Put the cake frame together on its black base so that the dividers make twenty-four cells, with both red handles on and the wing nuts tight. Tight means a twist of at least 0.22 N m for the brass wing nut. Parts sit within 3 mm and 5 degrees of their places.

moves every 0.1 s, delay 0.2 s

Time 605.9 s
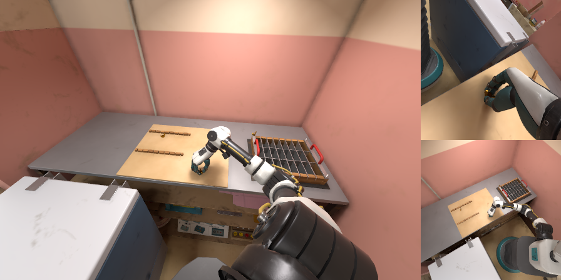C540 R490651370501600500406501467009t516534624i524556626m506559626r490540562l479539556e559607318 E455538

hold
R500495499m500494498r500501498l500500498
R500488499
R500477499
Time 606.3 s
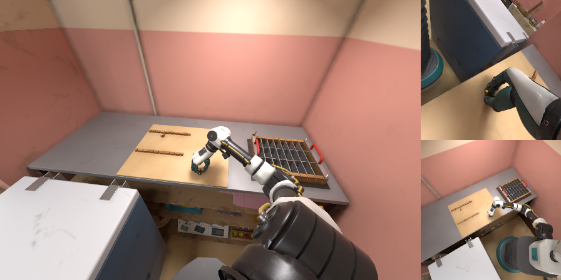C540 R490651370501600500406501467009t515534624i524555626m506559626r490540559l479540554e559607318 E455538

R499468499m500494497r499501499l500501499
R499461499
R499455499
R500452499r500501499l500501499
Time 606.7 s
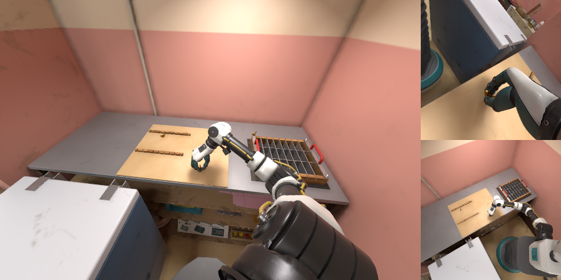C540 R490643370501600500406501466009t515534624i524555626m506558626r490541558l479540552e561603320 E455538

R500452499
R500463499
R499480499
hold
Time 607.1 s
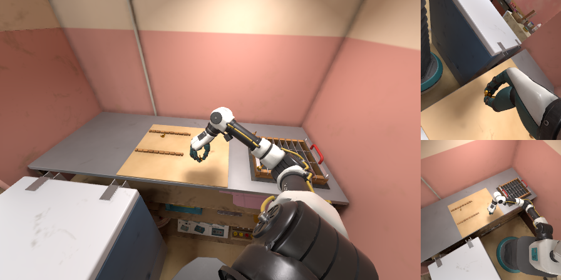C540 R490625370501600500406501466009t515533624i523555626m507558626r490542557l478542551e565593325 E455538

hold
hold
R496498508500508500500
R493498518500516500500
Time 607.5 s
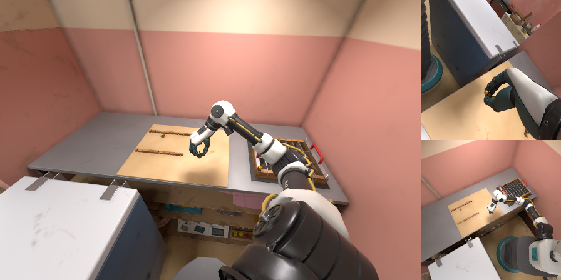C540 R490620370501600500406501467009t515533624i523555626m507558626r490542556l478542551e565591326 E455538

R491499523500520501500
R491499523500520501500
R492499523501520500500t499510497i500497499r500501499
R494498522501519500500
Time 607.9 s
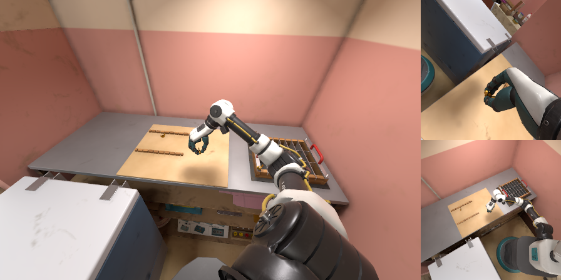C540 R487621376500600500401500484009t515533624i523555626m507558626r490542556l478542551e562594327 E455538

R495498522501519500500t500511497m499493497
R496498523501520500500t500512496
R497498523501520499500i499496498
R499498522500520499500m500492496
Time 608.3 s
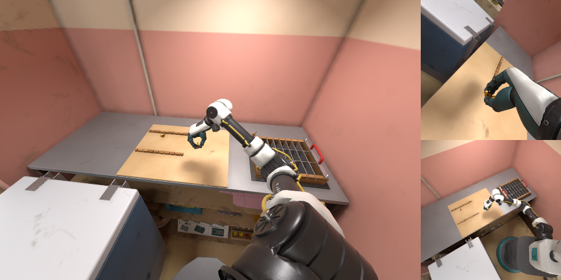C540 R485621386500600500401500511008t515534624i524555626m506559626r490543556l478542551e556598327 E455538

R501498522500520500500t500511497
R502498521501519500500
R503498521501519500500
R504498521501520500500
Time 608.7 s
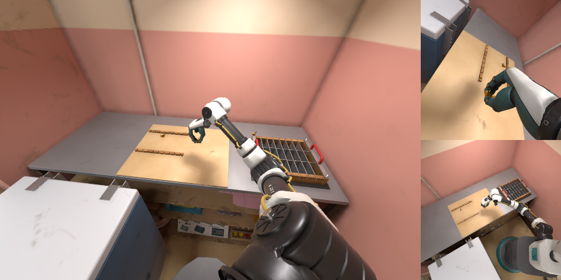C540 R484621396500600499408500539008t515534624i524554625m506559626r490543556l478542551e549601327 E455538

R505499520501520499500
R506498519501519499500
R507498518501519499500
R509498518501520500500
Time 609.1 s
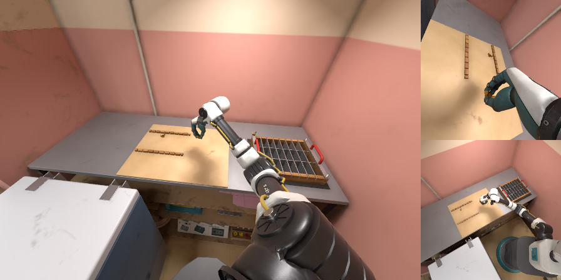C540 R486621405500600500422500563008t515534624i524554625m507558626r490543556l478542551e543603328 E455538

R509499517501520500500
R510498517501520499500t501512496i499498499
R511498516500520499500
R512498514500520499500
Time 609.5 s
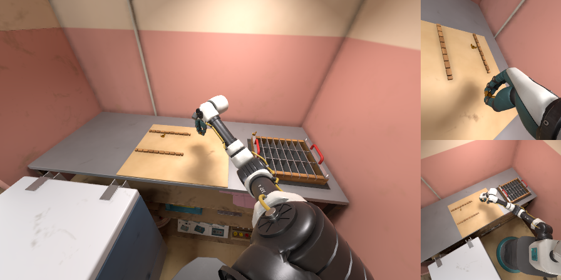C540 R490621413500600500443500582008t515534624i524554625m507558626r490543556l478542551e538604328 E455538

R513498513501519499500
R513498512501519499500
R514498511500520500500
R513497509500520500500
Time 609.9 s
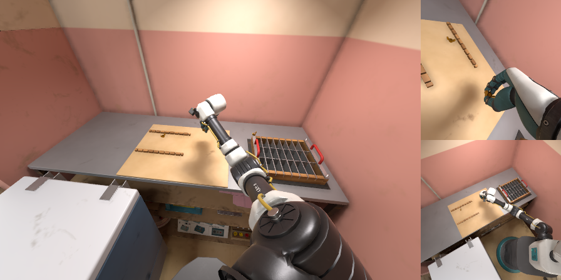C540 R494621420501600500468501595008t515534624i524555625m507559626r490543556l478542551e532603329 E455538

R514498508501520499500
R514498507501519499500
R515498505500519499500
R514498504500519499500
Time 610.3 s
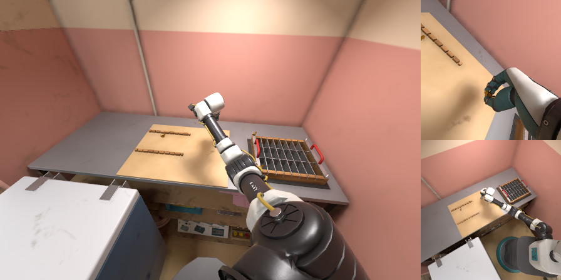C540 R500621425501600499496501600008t515534624i524555625m507559626r490543556l478542551e527602330 E455538

R514498503500520499500
R515498502500520499500
R515497500501520500500
R514498499500520500500
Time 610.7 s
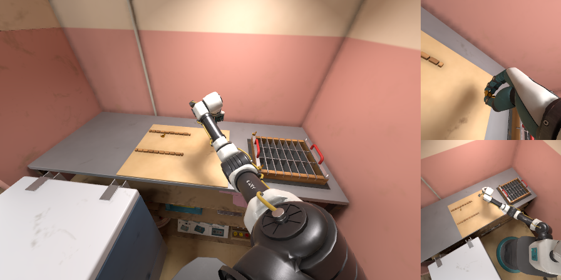C540 R506621427502600499523501597008t515534624i524555625m507559626r490543556l478542551e523600331 E455538

R513498498500520499500
R513498497500519499500
R512498495500519499500
R513498494500520499500
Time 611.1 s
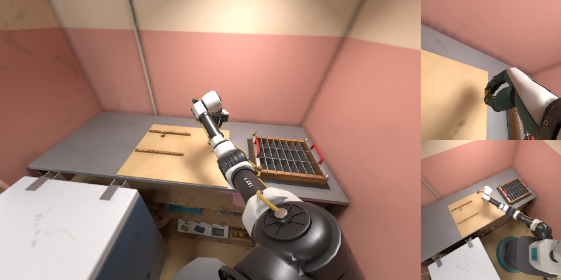C540 R512621428502600498550501587008t515534624i524555625m507559626r490543556l478542551e520597333 E455538

R511497494500520499500
R510498493500520500500
R509497491500519500500
R509498490500519500500
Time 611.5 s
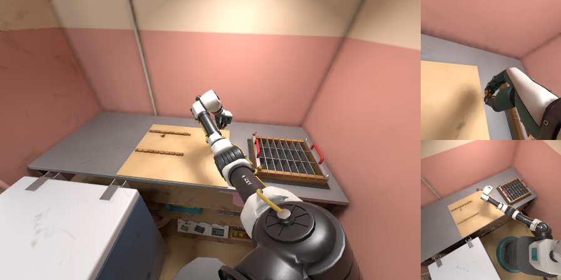C540 R517621426502600498572500570008t515534624i524555625m507559626r490543556l478542551e517594334 E455538

R508498490500520499500
R507498490499518499500
R504497493499511500500
R502497496500504500500
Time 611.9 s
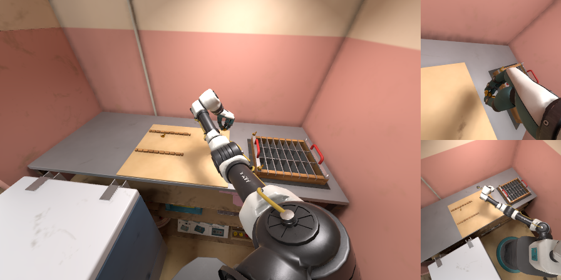C540 R521621423501600497588500547008t515534624i524555625m507559626r490543556l478542551e514591335 E455538

R501498498
hold
R501498498500500500500m499491496
hold
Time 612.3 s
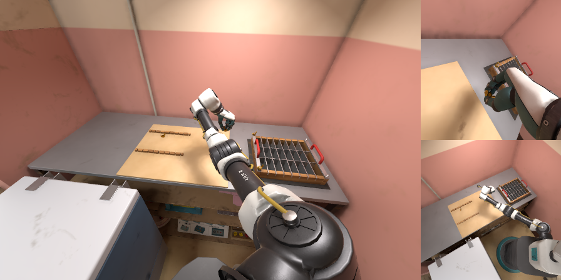C540 R522621422501600496592500538008t515534624i524555625m507559626r490543556l478542551e513589336 E455538

hold
R501497497
hold
hold
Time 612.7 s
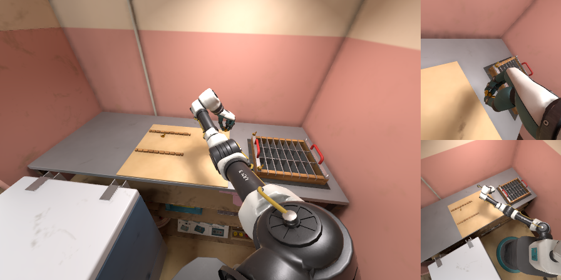C540 R522621422501600496593500538008t516535624i524555625m506559626r490543556l478542551e513589336 E455538

hold
B500499499
B502495492
B506486479
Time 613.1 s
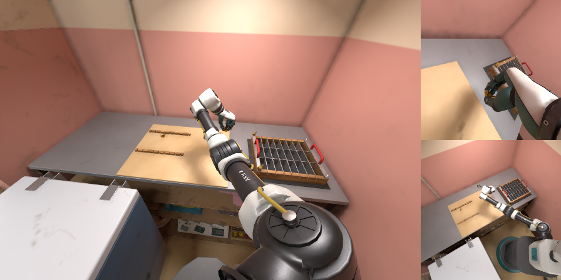C540 R522621422501600496593500538008t516535624i524555625m506559626r490543556l478542551e513589336 E455538

B510476464
B512466450
B515458439
B516453432
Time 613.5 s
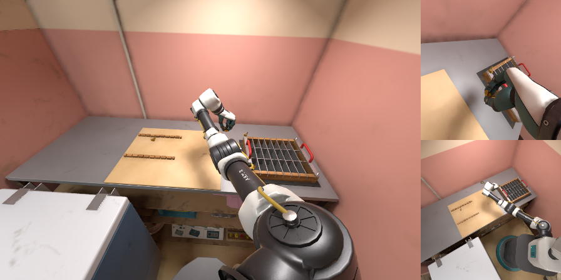C539 R523620423502600497593500538008t516535624i524555625m506559626r490543556l478542551e512589336 E455538

B517450427
Rt499511497i499497500 B517450427
B517452429
B515456435
